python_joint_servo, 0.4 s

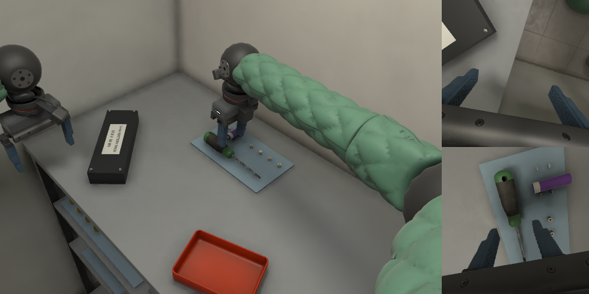R joints 68 30 -78 71 72 -80 -12, 944 -179 74, 4 5 -100, 78 -62 0, 52. L joints 44 36 -48 99 55 -104 -78, 781 217 103, -1 0 -100, -84 54 1, 110. Torso joints 843. Base. Camera 208 -237 698, 74 8 -67, 14 -99 4
right.servo_j([1.179, 0.526, -1.361, 1.247, 1.257, -1.399, -0.202])
right.gripper.move(0.052)
left.servo_j([0.762, 0.632, -0.837, 1.730, 0.962, -1.807, -1.362])
left.gripper.move(0.110)
torso.move(0.843)
base.move(0.000, 0.000, 0.000)

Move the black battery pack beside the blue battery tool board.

right.servo_j([1.179, 0.528, -1.361, 1.252, 1.256, -1.400, -0.198])
left.servo_j([0.927, 0.490, -0.977, 1.475, 0.973, -1.726, -1.914])
